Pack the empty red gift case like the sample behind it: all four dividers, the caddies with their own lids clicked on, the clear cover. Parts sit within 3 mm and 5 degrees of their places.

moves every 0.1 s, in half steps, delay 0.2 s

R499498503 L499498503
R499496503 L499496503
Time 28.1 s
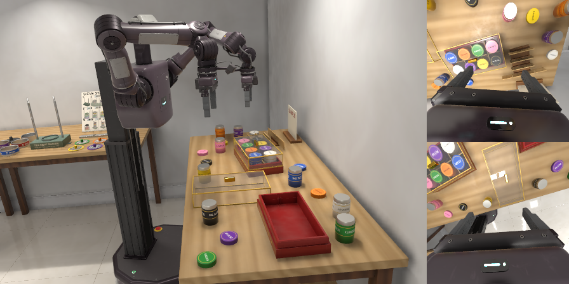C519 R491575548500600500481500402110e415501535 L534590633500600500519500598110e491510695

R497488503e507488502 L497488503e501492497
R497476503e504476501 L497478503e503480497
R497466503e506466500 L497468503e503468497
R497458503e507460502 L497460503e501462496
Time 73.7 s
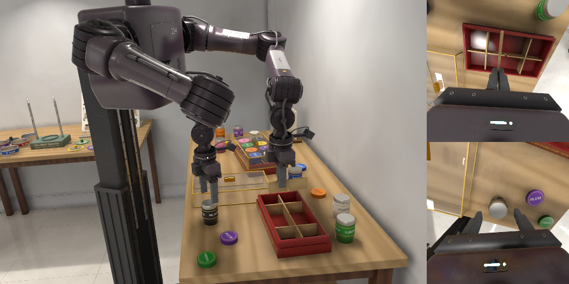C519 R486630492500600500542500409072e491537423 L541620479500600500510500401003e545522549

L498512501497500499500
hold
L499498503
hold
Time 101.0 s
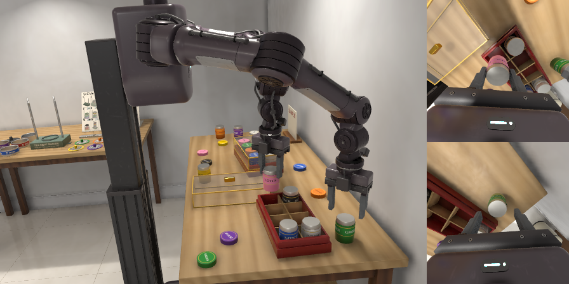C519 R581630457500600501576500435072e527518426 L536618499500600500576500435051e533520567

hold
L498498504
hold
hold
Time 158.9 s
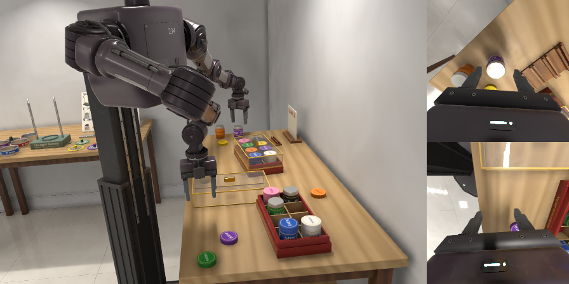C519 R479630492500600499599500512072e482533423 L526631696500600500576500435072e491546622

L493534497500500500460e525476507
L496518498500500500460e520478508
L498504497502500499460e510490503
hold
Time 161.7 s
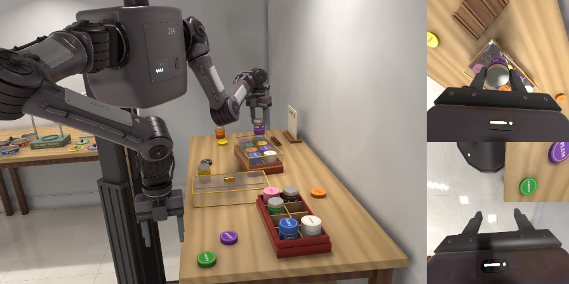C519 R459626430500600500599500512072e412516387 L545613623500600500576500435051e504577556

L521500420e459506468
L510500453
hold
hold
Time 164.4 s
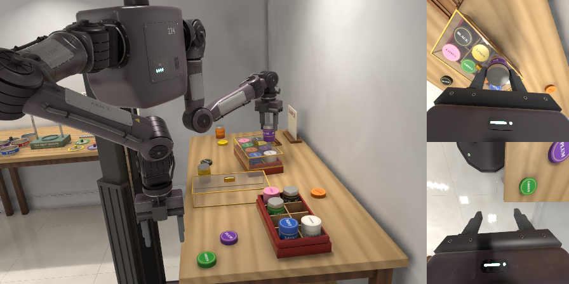C519 R459626430500600499599500512072e412516387 L552613601500600500576500435051e477582556

L501496386e459498505
L500496381
L500496384
L503496384
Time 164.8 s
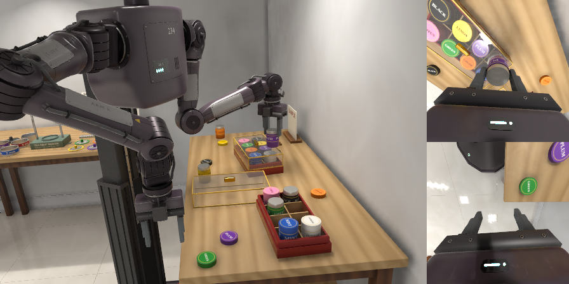C519 R459626430500600500599500512072e413516387 L552613580500600500576500435051e469582554

L503496384
L503496384
L503496382
L504496383
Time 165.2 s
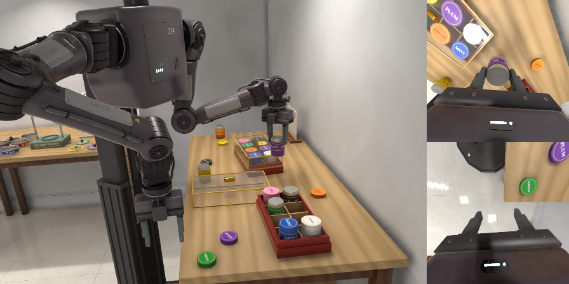C519 R459626430500600500599500512072e412516387 L553612554500600500576500435051e466582557

L504496383
L504496383
L504496383
L504496383
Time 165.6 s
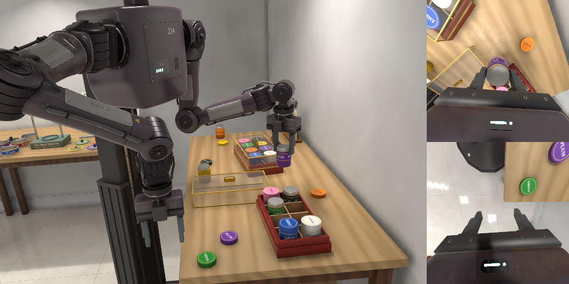C519 R459626430500600500599500512072e412516387 L553612527500600500576500435051e472582558

L504496383
L505496385
L505500385
L504506386
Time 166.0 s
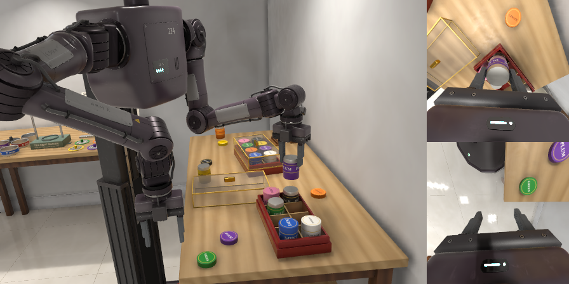C519 R459626430500600500599500512072e412516387 L554611501500600500576500435051e483582552

L502516397
L502528424
L502532454
L501518484
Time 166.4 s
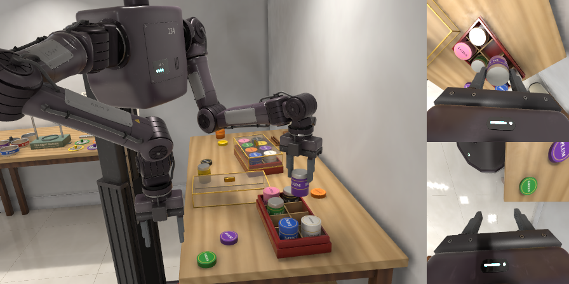C519 R459626429500600500599500512072e412516387 L554613476500600500576500435051e493578540

L502502499
hold
hold
hold
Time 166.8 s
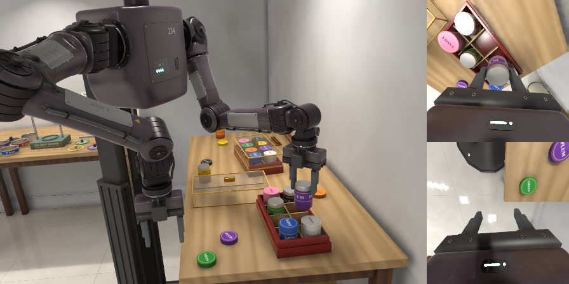C519 R459626430500600500599500512072e412516387 L555618469500600500576500435051e495577537

hold
hold
hold
L500526503500502500500
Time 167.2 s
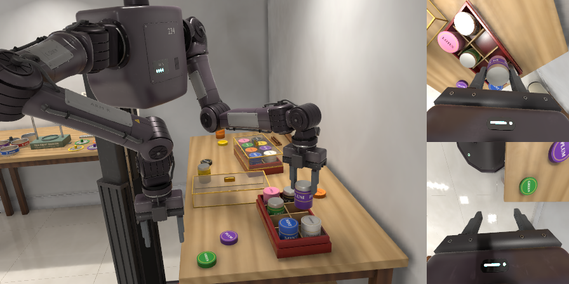C519 R459626429500600500599500512072e412516387 L555618469500600500576500435051e495576537

L498556501
L498572501
L498570501
L500558503
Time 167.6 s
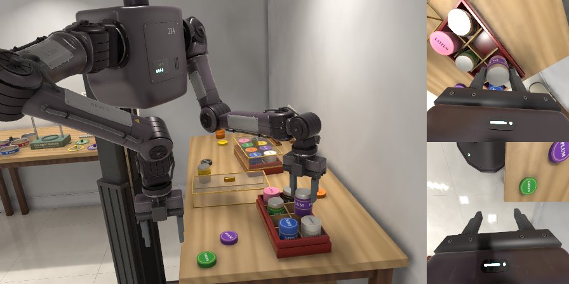C519 R459626430500600500599500512072e412516387 L555626469500600500575500434051e495577537

L500540503
L500520503
L500508503500500500513
hold
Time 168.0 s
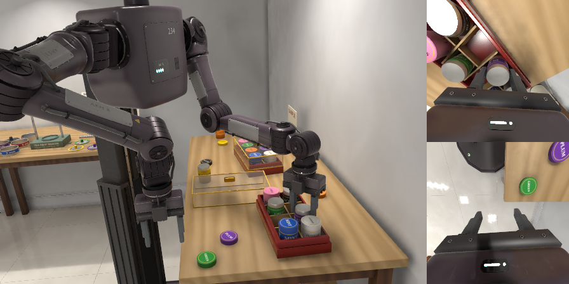C519 R459626430500600500599500512072e412516387 L555638469500600500576500434051e495577538

hold
hold
hold
hold
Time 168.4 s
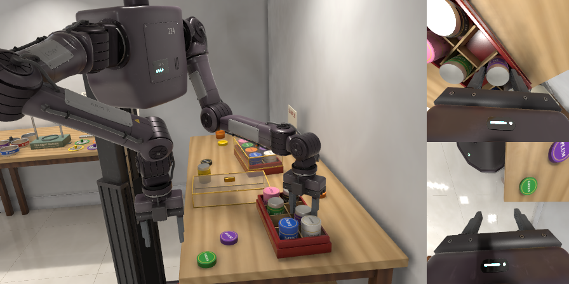C519 R459626430500600500599500512072e412516387 L555638469500600500576500434063e495577537

R500498507 L498492504
R509500533 L498464504
R519504563 L501438512500502500508
R527506589 L512444548
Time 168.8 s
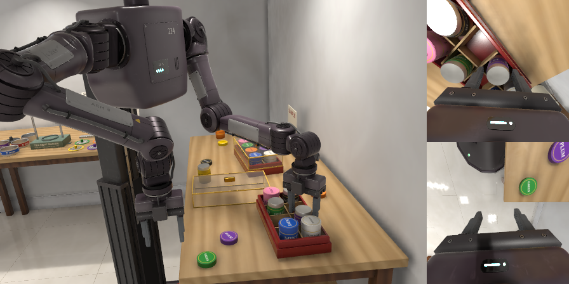C519 R459626431500600500599500512072e413516386 L555637469500600500576500434064e495577538

R534506604 L524466591500504500500
R534506611e635546536 L528486613498506501500
R534504611e632546552 L529496618498508501500
R533506610e620548566 L529500618500508500500
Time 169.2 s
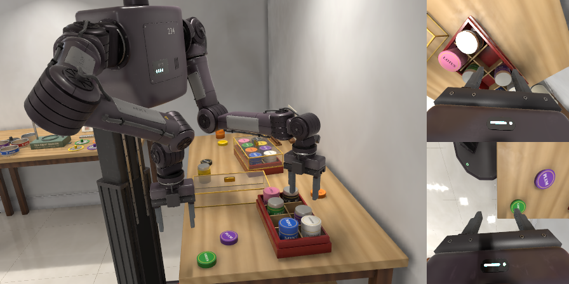C519 R466627450500600500599500512072e434524388 L558627482500600500574500432066e492579542

R532506608500502500500e608546577 L529500615502506499500
R532506608e598540587 L529500615502506499500
R532506605e597518593 L527500616500506500500
R526504590e577506582 L527502616500506500500
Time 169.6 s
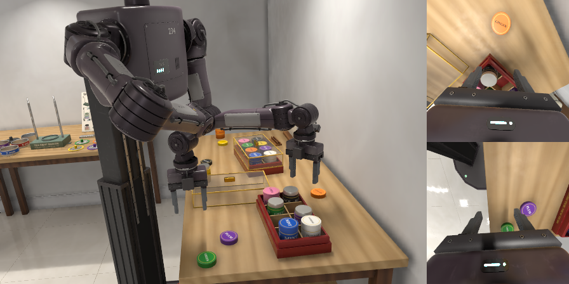C519 R473629474500600499599500511072e461534403 L565627508500600499570499429072e486581550

R519502568e551498564 L529502615502506499500e503502518
R509502536e526494533 L528500613502506499500e510500517
Re507494507 L527498612502508499500e517498513
L527498612502508499500e523498511
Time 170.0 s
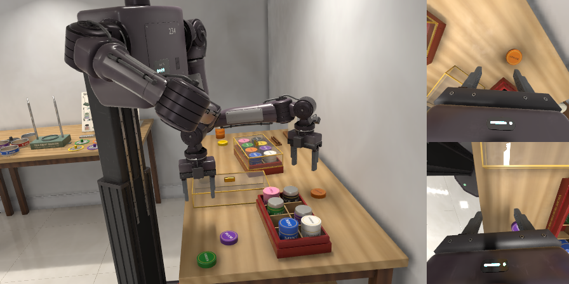C519 R479630492500600499599500511072e478537421 L572627534500600499567499425072e484582553

L528498613500506500500e531498515
L528500613500506500500e537496517
L528500610502506499500
L524498594502506499500
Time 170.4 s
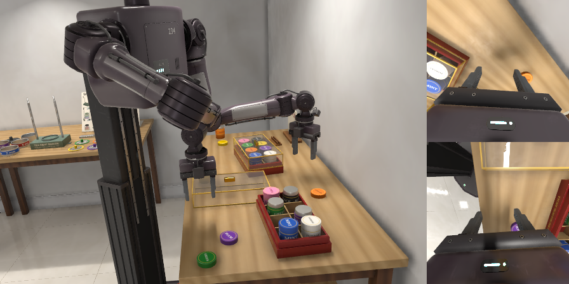C519 R479630492500600499599500511072e479537423 L578628559500600499562499422072e488582556

L516498570
L506498535
L500496510
hold
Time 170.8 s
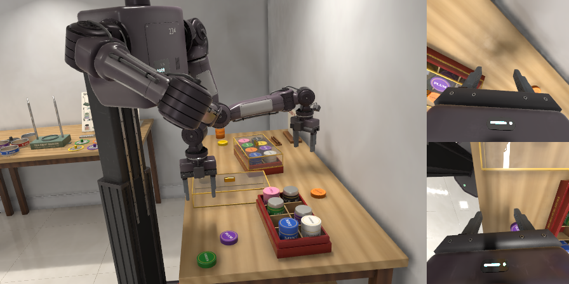C519 R479630492500600499599500511072e479537423 L583628577500600499560499420072e495580560

hold
hold
hold
L496498498
L495498496
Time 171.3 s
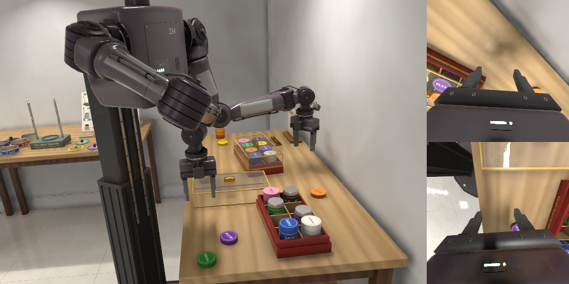C519 R479630492500600499599500511072e479537423 L584628578500600500560500420072e496580560

hold
hold
hold
L497474500
L497450500
